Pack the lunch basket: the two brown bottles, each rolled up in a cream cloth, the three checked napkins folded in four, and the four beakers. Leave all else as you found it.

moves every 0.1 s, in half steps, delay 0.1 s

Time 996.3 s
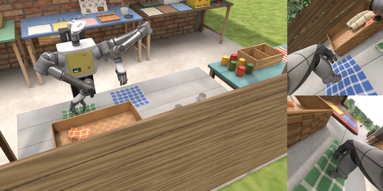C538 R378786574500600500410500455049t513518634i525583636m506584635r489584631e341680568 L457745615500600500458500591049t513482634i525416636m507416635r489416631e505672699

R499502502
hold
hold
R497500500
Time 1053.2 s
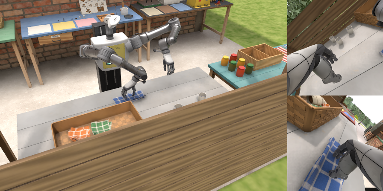C538 R473786619501600500409500459049t513518634i525583635m506583635r489584631e434683611 L551744649500600500459500591050t513482634i525416636m506416635r489416631e573683752

R497502503
hold
R497500500
R497500500
hold
R497500500
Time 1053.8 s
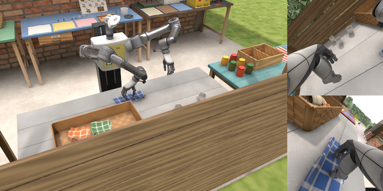C538 R473786619501600500409500459049t513518634i525583635m506583635r489584631e434683611 L551744649500600500459500591050t513482634i525416636m506416635r489416631e573683752

R497502500
hold
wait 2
Rt501504500i500497500m500497500r500497500
R499502502t501505500i500495500m500496500r500495500
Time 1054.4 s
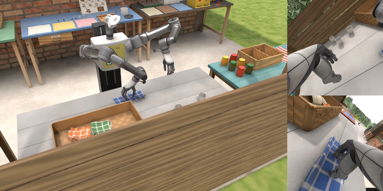C538 R473787619500600500409500459048t513519634i525583635m506583635r489584631e434684611 L551744649500600500459500591050t513482634i525416636m506416635r489416631e573683752

Rm500496500
Rt501504500i500495500m500496500r500495500
Rt501504500i500495500m500496500r500495500
Ri500495500m500496500r500495500
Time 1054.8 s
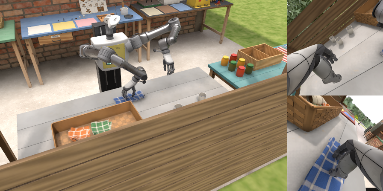C538 R473787619500600500409500459038t514523634i525578635m506577635r489577631e434684611 L551744649500600500459500591050t513482634i525416636m506416635r489416631e573683752

Rt501504500i500495500m500496500r500495500
Rt501504500i500495500m500496500r500495500
Rt501504500i500495500m500496500r500495500
Rt501504500i500495500m500496500r500495500
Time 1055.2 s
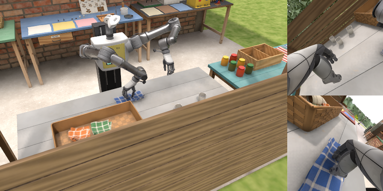C538 R473787619500600500409500459029t515527634i525573636m506572635r489570631e434684611 L551744649500600500459500591050t513482634i525416636m506416635r489416631e573683752

Rt501504500i500494500m500496500r500495500
Rt501504500i500494500m500496500r500495500
Rt501504500i500494500m500496500r500495500
Rt501504500i500494500m500496500r500495500
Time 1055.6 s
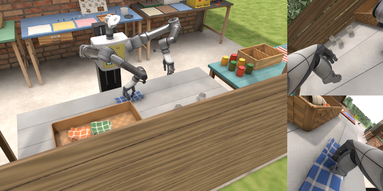C538 R473787619500600499409500459019t515531634i525566636m506567635r489564631e434684611 L551744649500600500459500591050t513482634i525416636m506416635r489416631e573683752

Rt501505500i500494500m500496500r500495500
Rt501505500i500494499m500496500r500495500
R499500502t501505500i500494499m500496500r500495500
Rt501505500i500494500m500496500r500495500
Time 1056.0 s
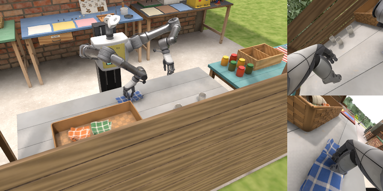C538 R473787619500600500409500459008t516536634i525559635m506562635r489558631e434684611 L551744649500600500459500591050t513482634i525416636m506416635r489416631e573683752

R497502500t501505500m500496500r500495500
Rt501505500i499495500m500496500r500495500
Rt501506500i499494499m500495500
Rt501503499m500495500
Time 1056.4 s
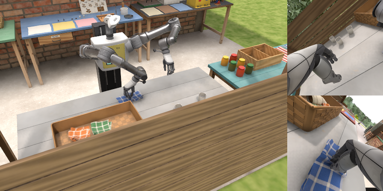C538 R473786619501600500409501459002t516539635i525555636m506558636r489552632e434684611 L551744649500600500459500591050t513482634i525416636m506416635r489416631e573683752

Ri499497499m500495500
Rm500494500
Rt502518495i498492497m500497498
Rt504531489i496485494m500494496
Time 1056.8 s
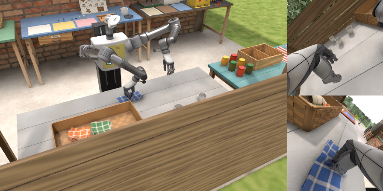C538 R473786619501600500409500459000t516537635i525553635m507554636r489552632e434684611 L551744649500600500459500591050t513482634i525416636m506416635r489416631e573683752

Rt505541481i495480490m499491494
Rt505540481
R497502500t505539481
Rt505539482
Rt505539482
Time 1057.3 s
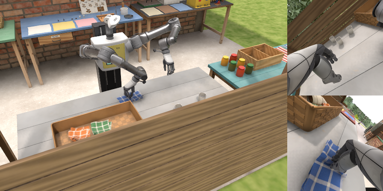C538 R474786619501600500409501459000t517540635i525554636m506557636r489552632e434684611 L551744649500600500459500591050t513482634i525416636m506416635r489416631e573683752

R497504500t505539482
Rt505539481
R497502500t505538481
Rt505538481
Rt505538481
Rt505538481
R497504500t505538481
Rt505538481
Rt505538481
R497502500t505538481
Rt505538481
Rt505538481
R497504500t505538481
Rt505538481
Rt505538481
R497502500t505538481
Rt505538481
Rt505538481
R497504500t505538481
Rt505538481
Rt505538481
Rt505538481
Rt505538481
Rt505538481
R497500500t505538481
R497494500t505538481
R497486500t505538481
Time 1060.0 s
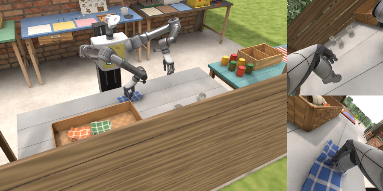C538 R474786619501600500409501459000t517540635i525554636m506557636r489552632e434684611 L551744649500600500459500591050t513482634i525416636m506416635r489416631e573683752

R496476502t505538481
R496472502t505538481
R496470502502500501500t505538481
R497470500t505538481
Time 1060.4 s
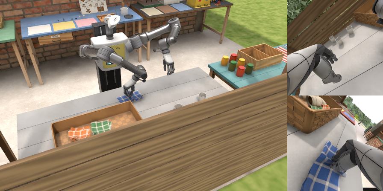C538 R473782619501600500409501459000t517540635i525554636m506557636r489552632e432680611 L551744649500600500459500591050t513482634i525416636m506416635r489416631e573683752

R497472500t505538481
R497476500t505538481
R497480500t505538481
R497486500t505538481
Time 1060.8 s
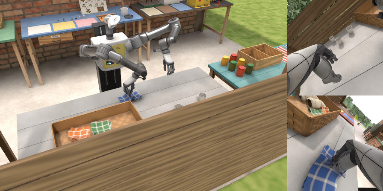C538 R473777619500600501409500459000t517540635i525554636m506557636r489552632e431677611 L551744649500600500459500591050t513482634i525416636m506416635r489416631e573683752

Rt505538481
Rt505538481
Rt505538481
Rt505538481
R497492500t505538481
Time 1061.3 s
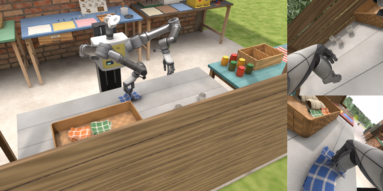C538 R473776619500600501409500459000t517540635i525554636m506557636r489552632e431677611 L551744649500600500459500591050t513482634i525416636m506416635r489416631e573683752

R497478500t505538481
R497462500500498497500t505538481
R497450500501498496500t505538481
R496442499501500496500t505538481
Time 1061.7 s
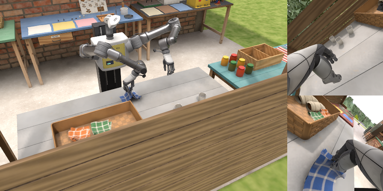C538 R473769619501600501409502458000t517540635i525554636m506557636r489552632e428673612 L551744649500600500459500591050t513482634i525416636m506416635r489416631e573683752

R496438499502500494500t505538481
R494438498502500494500t505538481e471464507
R495438496502500494500t505538481
R494440495502500494500t505538481
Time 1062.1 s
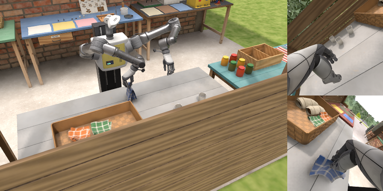C538 R473757618505600502409506459000t517540635i525554636m506557636r489552632e421665613 L551744649500600500459500591050t513482634i525416636m506416635r489416631e573683752

R492440491504500493500t505538481
R491440489504500493500t505538481
R491440489504500493500t505538481
R490442487504500493500t505538481
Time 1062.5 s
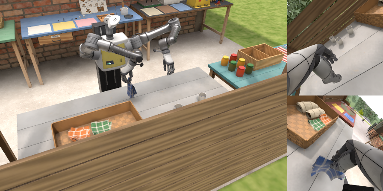C538 R472744616511599505410512459000t517540635i525554636m506557636r489552632e413659613 L551744649500600500459500591050t513482634i525416636m506416635r489416631e573683752

R489442485504500493500t505538481
R489442483502500491500t505538481e462478502
R487444478503500490500t505538481e462480502
R485448471505500491500t505538481
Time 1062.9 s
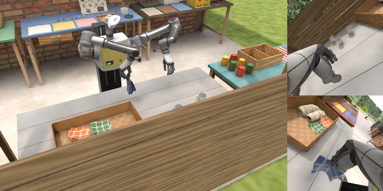C538 R470733612517598507411518459000t517540635i525554636m506557636r489552632e404655613 L551744649500600500459500591050t513482634i525416636m506416635r489416631e573683752

R483456465506500490500t505538481 L497498500
R485468456505500488500t505538481
R487480447503500490500t505538481
R491490443502500494500t505538481
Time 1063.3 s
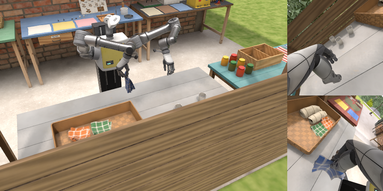C538 R468726603524597511412526460000t517540635i525554636m506557636r489552632e395655610 L551744649500600500459500591050t513482634i525416636m506416635r489416631e573683752

R495496441502500494500t505538481
R497496442t505538481
R497496442501500496500t505538481
R495496441500500494500t505538481e498514490
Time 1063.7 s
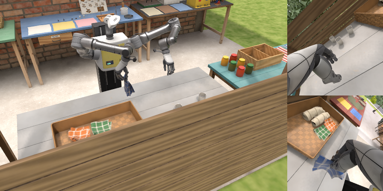C538 R468725591526596513413529460000t517540635i525554636m506557636r489552632e393658607 L551744649500600500459500591050t513482634i525416636m506416635r489416631e573683752

R495496441500500494500t505538481e499512492
R497496442501502496500t505538481
R498498441501502496500t505538481
R498502441501500493500t505538481
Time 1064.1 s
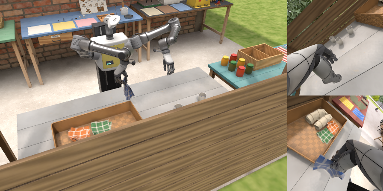C538 R468724578529595514414533461000t517540635i525554636m506557636r489552632e393661605 L551744649500600500459500591050t513482634i525416636m506416635r489416631e573683752

R498502441501500493500t505538481
R498504443501500496500t505538481
R499506442501500496500t505538481
R501512443500500494500t505538481
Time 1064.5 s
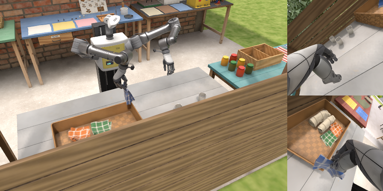C538 R468725566533593516415536462000t517540635i525554636m506557636r489552632e394666602 L551744649500600500459500591050t513482634i525416636m506416635r489416631e573683752

R500516445501500493500t505538481
R498520446501500493500t505538481
R497524448501500493500t505538481
R495534456502500494500t505538481
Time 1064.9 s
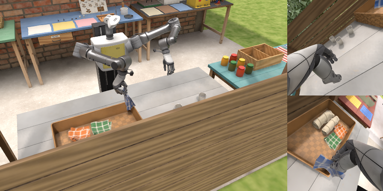C538 R469730555537591517417541462000t517540635i525554636m506557636r489552632e396672599 L551744649500600500459500591050t513482634i525416636m506416635r489416631e573683752

R492546472502500494500t505538481
R490554484500500494500t505538481
R491556492500500494500t505538481
R494550498t505538481
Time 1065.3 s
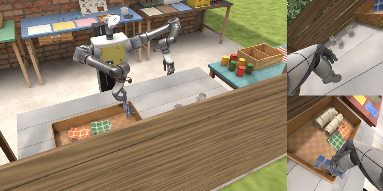C538 R468740550540590518419544462000t517540635i525554636m506557636r489552632e395678596 L551744649500600500459500591050t513482634i525416636m506416635r489416631e573683752

R494540500t505538481e501518493
R496522502501502498500t505538481e503508497
R496508502t505538481
Rt505538481
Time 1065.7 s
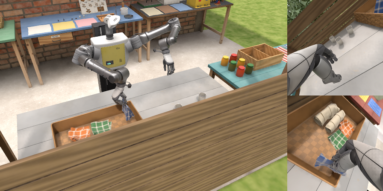C538 R468746550541589519419545463000t517540635i525554636m506557636r489552632e394680595 L552744649500600500459500591050t513482634i525416636m506416635r489416631e573683753

Rt505538481
Rt505538481
Rt505538481
Rt505538481
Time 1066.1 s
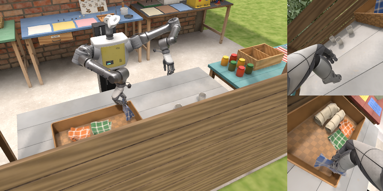C538 R467746550541589519419545463000t517540635i525554636m506557636r489552632e394680595 L551744649500600500459500591050t513482634i525416636m506416635r489416631e573683752

Rt505538481
Rt505538481
Rt505538481
Rt505538481
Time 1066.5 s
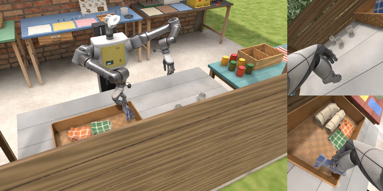C538 R467746550541589519419545463000t517540635i525554636m506557636r489552632e394680595 L551744649500600500459500591050t513482634i525416636m506416635r489416631e573683752

Rt505538481
Rt505538481
Rt505538481
R502498501t505538481
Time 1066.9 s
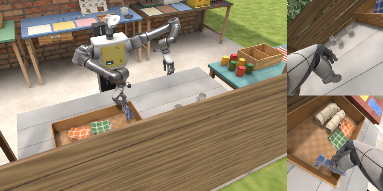C538 R467746550541589519419545463000t517540635i525554636m506557636r489552632e394680595 L551744649500600500459500591050t513482634i525416636m506416635r489416631e573683752

R509498502t505538481
R517500504500500497500t505538481
R523504507t505538481
R525506508500500497500t505538481
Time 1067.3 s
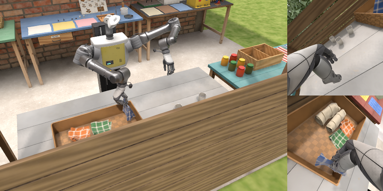C538 R471747550542589519419546463000t517540635i525554636m506557636r489552632e397681595 L551744649500600500459500591050t513482634i525416636m506416635r489416631e573683752

R525506508501500496500t505538481
R523508507t505538481
R520512507501500496500t505538481
R519516508t505538481
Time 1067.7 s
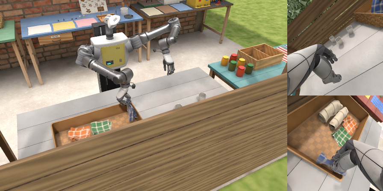C538 R477749551544588519420548464000t517540635i525554636m506557636r489552632e400683595 L551744649500600500459500591050t513482634i525416636m506416635r489416631e573683752

R516520509500500497500t505538481
R510524506500500497500t505538481
R506526505501500496500t505538481
R502526504t505538481
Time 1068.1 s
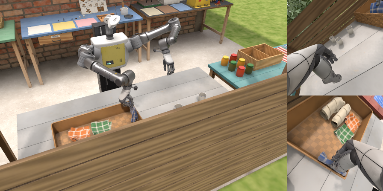C538 R480754553545587520421549464000t517540635i525554636m506557636r489552632e402686595 L551744649500600500459500591050t513482634i525416636m506416635r489416631e573683752

R500526503t505538481
R493522499t505538481
R481518495500500503500t505538481
R474512491t505538481
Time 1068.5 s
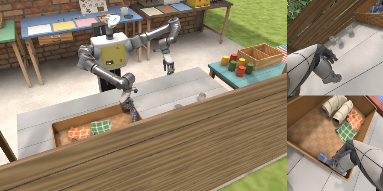C538 R479759552545587520421549464000t517540635i525554636m506557636r489552632e401689594 L551744649500600500459500591050t513482634i525416636m506416635r489416631e573683752

R472508490497500503500t505538481
R472508490497500503500t505538481
R472508490t505538481
R474510491500500503500t505538481
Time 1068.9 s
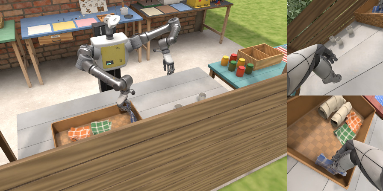C538 R474761550543588519420547463000t517540635i525554636m506557636r489552632e398689593 L551744649500600500459500591050t513482634i525416636m506416635r489416631e573683752

R474512491497500503500t505538481
R474514491t505538481
R474514491499500502500t505538481
R475514492500500503500t505538481
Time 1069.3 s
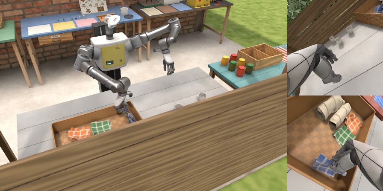C538 R469764547542589518419546463000t517540635i525554636m506557636r489552632e395690592 L551744649500600500459500591050t513482634i525416636m506416635r489416631e573683752

R477516491t505538481
R477516491499500502500t505538481
R475516492497500503500t505538481
R475516492t505538481
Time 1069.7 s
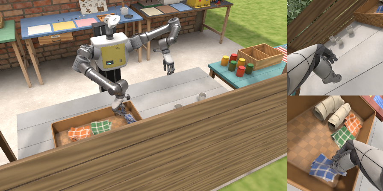C538 R464768545540590518418544463000t517540635i525554636m506557636r489552632e393691591 L551744649500600500459500591050t513482634i525416636m506416635r489416631e573683752

R478518492t505538481
R478518492499500502500t505538481
R478520492t505538481
R480518493499500502500t505538481
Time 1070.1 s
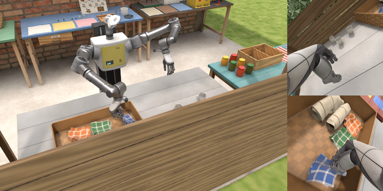C538 R460772543539590517418543462000t517540635i525554636m506557636r489552632e391693591 L551744649500600500459500591050t513482634i525416636m506416635r489416631e573683752

R480518493499500502500t505538481
R478518492499500502500t505538481
R478520492500500503500t505538481
R480520493499500504500t505538481
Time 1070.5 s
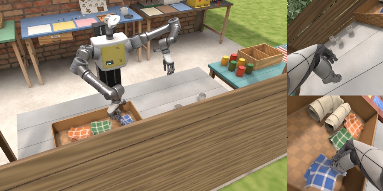C538 R456776542538591517417541462000t517540635i525554636m506557636r489552632e389695590 L551744649500600500459500591050t513482634i525416636m506416635r489416631e573683753

R480520493t505538481
R480520493497500503500t505538481
R480520493497500503500t505538481
R483516496497500503500t505538481
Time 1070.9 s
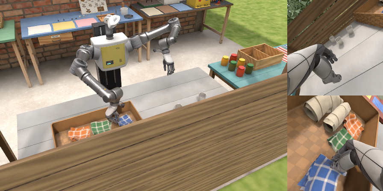C538 R452781540535592516416539461000t517540635i525554636m506557636r489552632e388697590 L551744649500600500459500591050t513482634i525416636m506416635r489416631e573683753

R487512497t505538481
R491506498t505538481
Rt505538481
Rt505538481
